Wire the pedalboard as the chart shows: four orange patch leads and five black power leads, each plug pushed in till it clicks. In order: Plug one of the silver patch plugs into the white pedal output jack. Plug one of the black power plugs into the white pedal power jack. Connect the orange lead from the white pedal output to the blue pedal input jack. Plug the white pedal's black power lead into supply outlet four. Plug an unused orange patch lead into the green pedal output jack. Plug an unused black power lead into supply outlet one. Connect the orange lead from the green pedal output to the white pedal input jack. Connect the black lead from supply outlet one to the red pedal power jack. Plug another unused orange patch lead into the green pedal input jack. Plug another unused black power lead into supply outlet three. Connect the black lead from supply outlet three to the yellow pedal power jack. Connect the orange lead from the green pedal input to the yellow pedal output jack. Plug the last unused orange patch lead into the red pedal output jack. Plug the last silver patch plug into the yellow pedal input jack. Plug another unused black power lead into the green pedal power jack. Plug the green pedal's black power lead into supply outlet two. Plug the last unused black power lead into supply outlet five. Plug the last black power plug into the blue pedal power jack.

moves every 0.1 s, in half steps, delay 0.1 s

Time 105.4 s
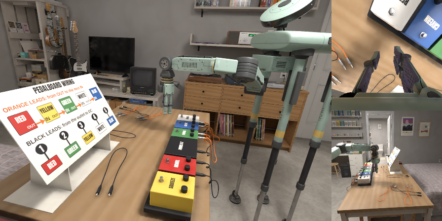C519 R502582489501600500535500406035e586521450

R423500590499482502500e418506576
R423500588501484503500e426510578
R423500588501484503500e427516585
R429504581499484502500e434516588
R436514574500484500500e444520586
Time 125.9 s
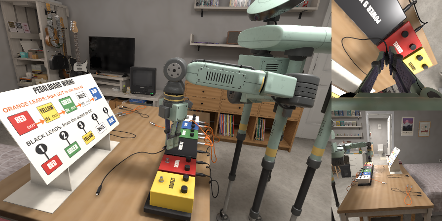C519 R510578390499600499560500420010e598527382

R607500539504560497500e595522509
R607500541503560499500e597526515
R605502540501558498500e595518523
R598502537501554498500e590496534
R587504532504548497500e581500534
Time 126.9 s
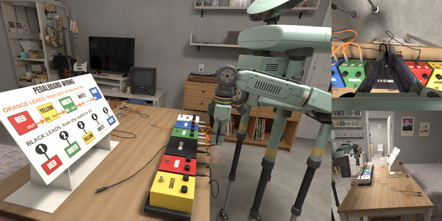C519 R553584406500600501483500401010e639542391

R500546500
R500534500
R500518500
R500510500
hold
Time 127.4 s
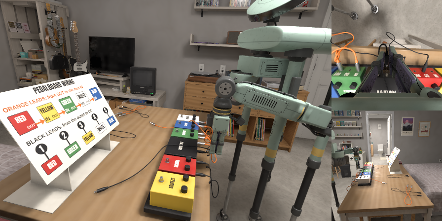C519 R553593406501600501482501402010e639553391

hold
R488498503e492488494
R476500504e479472488
R469510505e476468486
R471518506e475480488
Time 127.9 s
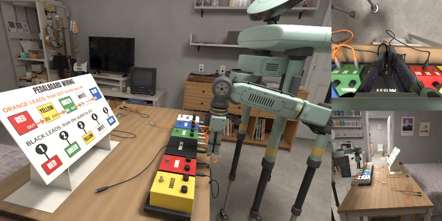C519 R550593407501600501482501402010e637551389

R480522504
R493524501
R496516500
R495504502
R490500502
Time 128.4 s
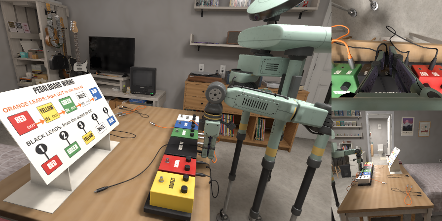C519 R546598407500600501482501402010e633550388

R486500502
R486500502
R485500504
R482498505
R480498504
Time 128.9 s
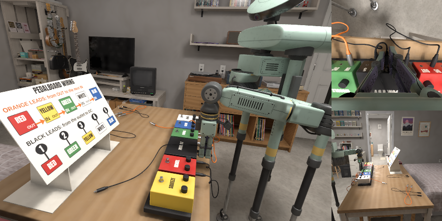C519 R543598408502600500483501402010e629549386

hold
hold
hold
R497498501
R500500500500500504510
R502498501501500503505
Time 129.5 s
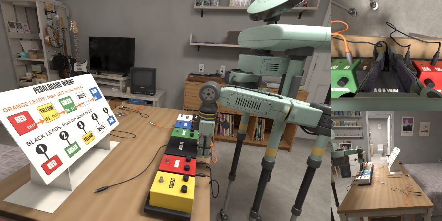C519 R542598408502600500482501402010e627549385

hold
hold
hold
R503490499
R503474499
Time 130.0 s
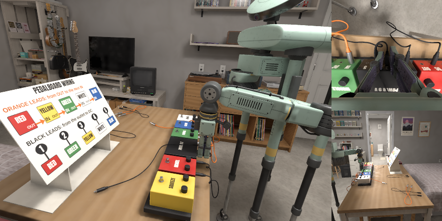C519 R542598408500600501482501402015e628550386

R504452497e503456504
R500438496500498500520e507424508
R482438487500494500500e488428503
R459450479500488500500e461452493
R429472469500482500500e433472482
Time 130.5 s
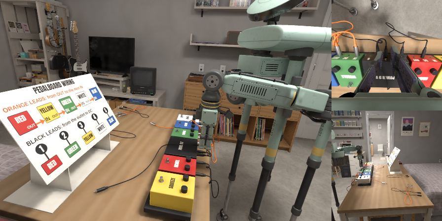C519 R541586407500600501484501401022e628537387

R408488461500478500500e417480479
R394498457499474502500e405484482
R391500455499472502500e403490485
R389500454499472502500e400492491
R390502453497472501500e400492497
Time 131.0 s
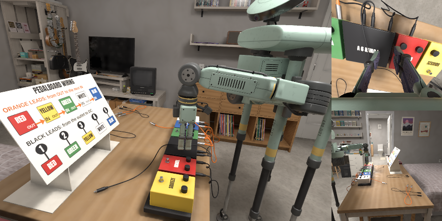C519 R517582397500600501505501400035e606532382

R392502453496474503500e402496502
R391502455496474503500e401498509
R389502454498472504500e396500515
R390502453496472503500e395504521
R390500453496472503500e393504529
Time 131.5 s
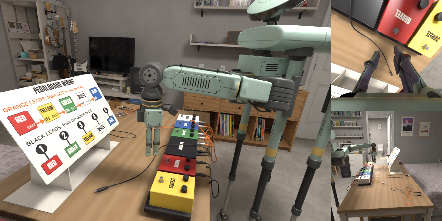C519 R488582385500600501530501404035e578531383

R389502454496472503500e386506539
R395508455496474503500e389510547
R406516460497478501500e394514556
R432528470497484501500
R456542481496488503500
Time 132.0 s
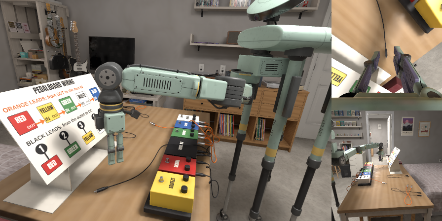C519 R461583373500600500551501414035e548533395

R479556488
R492558494
R499546497
R500528500
R502512501
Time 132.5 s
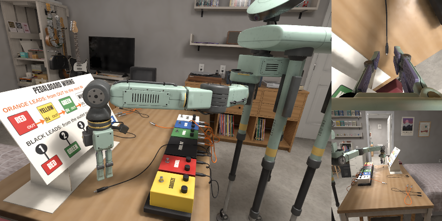C519 R455595370499600499556500417035e542540398

R500504500
hold
hold
R500514500501500498489
R503530499
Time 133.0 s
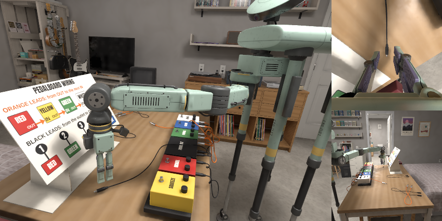C519 R455597370498600499556500417035e542541397

R502546501501500498500
R502552501501502498500
R500546500e497520501
R500534500e496508500
R500514500
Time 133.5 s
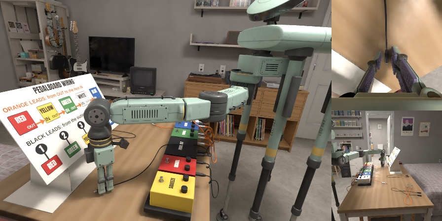C519 R455609370500600500555500416024e541547397

R500504500
hold
R500500500500500500476
hold
hold
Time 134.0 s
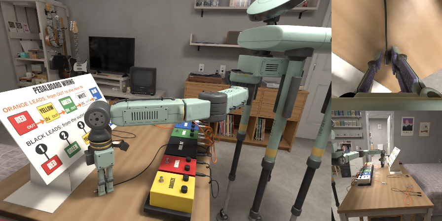C519 R455610370500600500555500416019e541547397

hold
hold
hold
hold
hold
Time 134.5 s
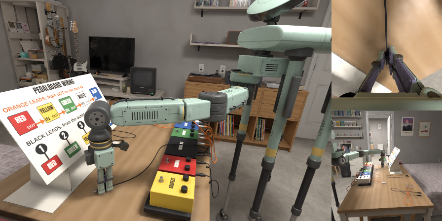C519 R455610370500600500555500416010e541547397

hold
hold
R500488500
R500474500
R500450500
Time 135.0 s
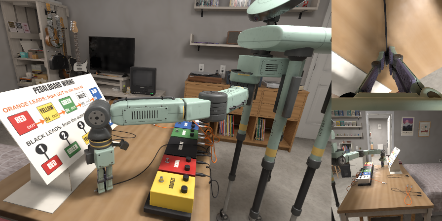C519 R455608370500600499555500416009e541546397

R503434499
R506420496
R514412493501502498500
R532412484501504498500e523452493
R549418476502508501500e539452478
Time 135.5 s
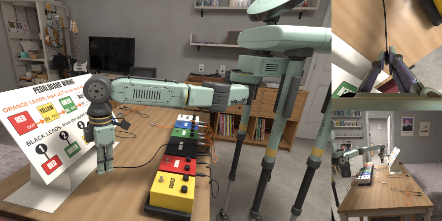C519 R457588369500600500554500416009e542538398

R564420468502512501500e555456473
R572420463501514498500e559458477
R576422461501512498500
R579422460501512498500
R579422460501514498500
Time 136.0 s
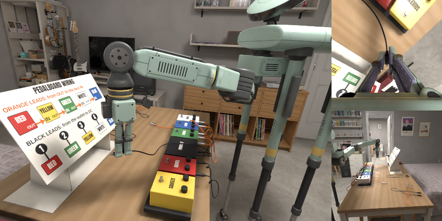C519 R475567360500600500545500411009e556526392

R579420460501514498500
R578422461501514498500e547462498
R578424461500514500500e547460500
R580426462500514500500e544464501
R581432463501512498500e540468504
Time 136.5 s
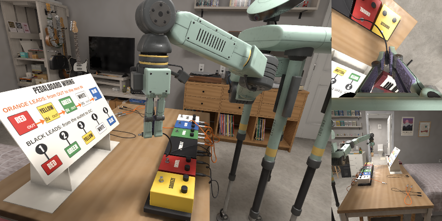C519 R496546350500600500533500406009e570517390

R590448465501512498500e554476499
R596470470500514500500e570496487
R603490473500514500500e586514481
R611504475501514498500e596510488
R614512478501514498500e600506494
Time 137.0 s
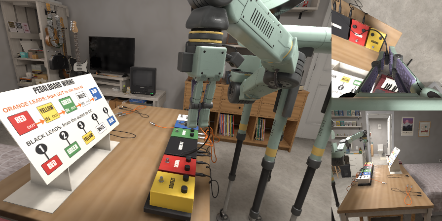C519 R521537342500600500521500402009e588513388

R616512479503512499500e598508499
R614512478503512499500e590512505
R610514479501514498500e582514508
R599520482501514498500e576516512
R579530491500514500500e569514513
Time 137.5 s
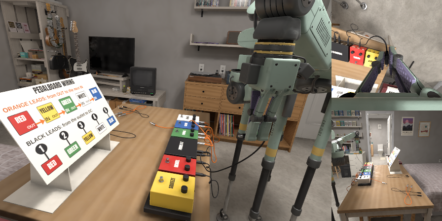C519 R551541336500600500509500400009e613516388

R539552505500512500500e555518510
R502570519501512498500
R474588532501514498500e521528497
R458596538502514501500e514520498
R453598540502514501500e505526494
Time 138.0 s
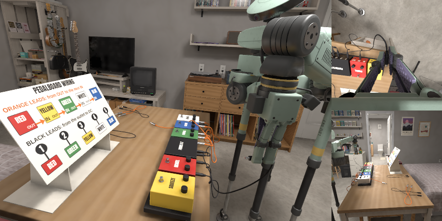C519 R556558340501600500496500400009e626522390

R451598539502514501500e499540488
R452596537500512500500e493544486
R454592536499510502500e490546484
R459584531499510502500e489542486
R462578524e482534487
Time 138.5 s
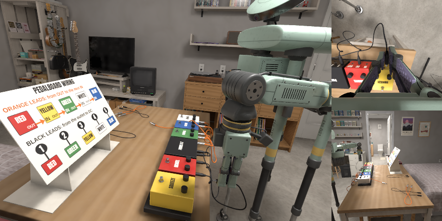C519 R543584350501600500485500401009e625531386

R467564513500504500500
R475550506
R482536505
R489522504
R496508500
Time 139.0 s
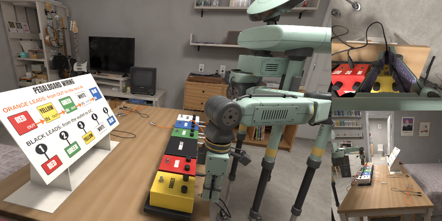C519 R536598353501600500482500402009e621539384

R498502499
hold
hold
R497500501
R495498502
R489498504
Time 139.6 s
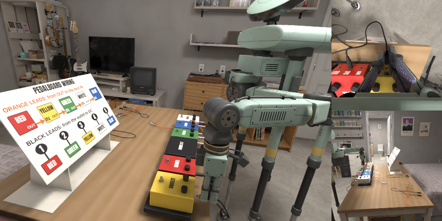C519 R535599353501600500482500402009e620540383

R485500504
R483500503
R483500503
R483498503
R480498504
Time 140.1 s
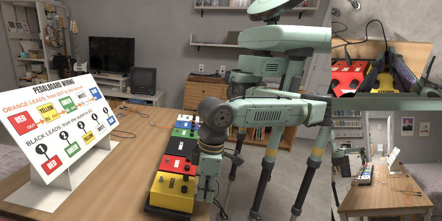C519 R533599354502600500483500402010e617540383

hold
hold
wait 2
R495498502
R498498499501500503510
R500498500501500503505e504492502
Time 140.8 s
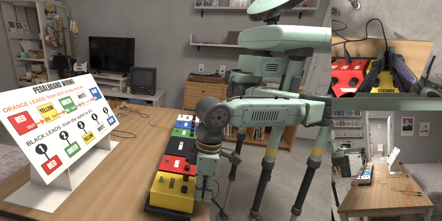C519 R531599354502600500483500402010e616540382

Re502494501
hold
R500500500
R500490500
R503476499
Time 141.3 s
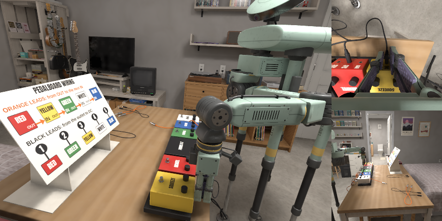C519 R531598354501600500483501402015e616539382

R506454501
R506440505e504466506
R501440522500504500500
R492448545500506500521
R482468571500510500500
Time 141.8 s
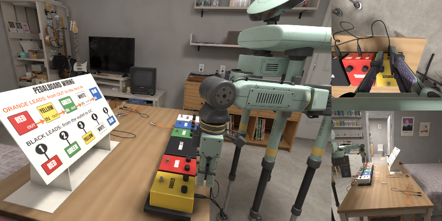C519 R532585357500600500481500402015e617533384

R474486592500512500500e493486501
R468496605502514501500e485488499
R466500610502514501500e481490498
R465500612502514501500e471492495
R466500610502514501500e462490496
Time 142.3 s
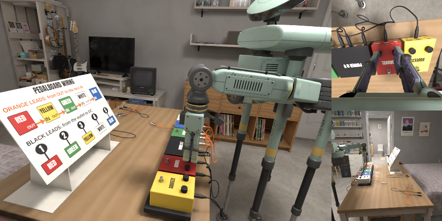C519 R524582383500600500470500405036e615530384

R467500613502514501500e456492495
R468500611502514501500e449490496
R466500610502514501500e440490496
R466500610502512501500e432488499
R465500612502514501500e424486502
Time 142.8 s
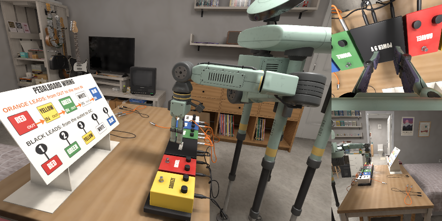C519 R515582413499600500458500409036e603527383

R468500611502514501500e420486506
R468500611502514501500e413486512
R467500613502514501500e405486519
R467500608502514501500e405488524
R465500612502514501500e399486532
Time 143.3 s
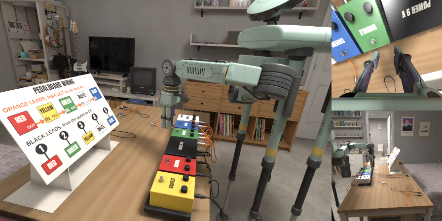C519 R506582442499600500447500415036e580522385

R465500612502514501500e400486539
R467500613502514501500e395508541
R469500609502514501500e393528545
R468500611502514501500e397518555
R465500612502514501500e403502569
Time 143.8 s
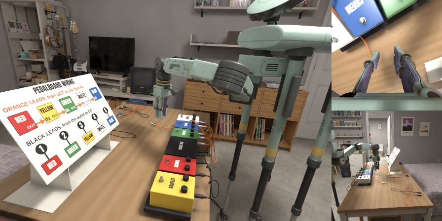C519 R497582472499600501436500423036e552522396

R467502608502514501500e414494575
R469506603501512503500
R472512588501510503500
R480526566502508501500
R487542542502506501500
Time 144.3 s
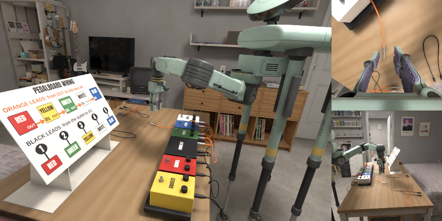C519 R489584499499600501428500431036e529523415

R494552517e486518511
R498554504
R501540498
R500526500
R500512500
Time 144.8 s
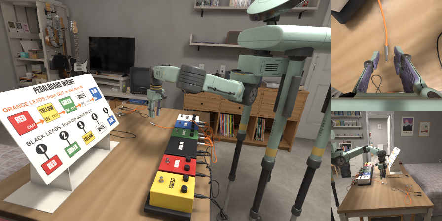C519 R488596502499600502426500432036e524528419

hold
hold
R500516500498500499491
R500532500
R500546500498500499500
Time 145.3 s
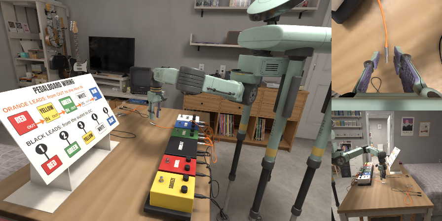C519 R488599503499600501426500432034e524529419

R501550498498500499500e493516506
R503544499
R500530500
R500516500
hold
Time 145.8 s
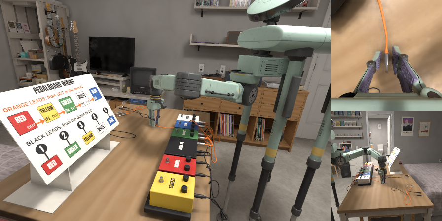C519 R488610502500600500426500432027e522534420

hold
R500500500500498500473
hold
hold
hold
hold
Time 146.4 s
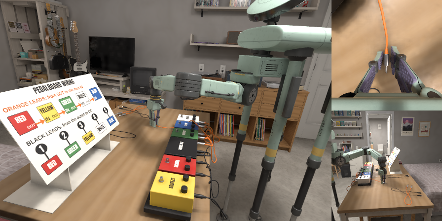C519 R488610502500600500427500432016e522535420

hold
hold
hold
hold
hold
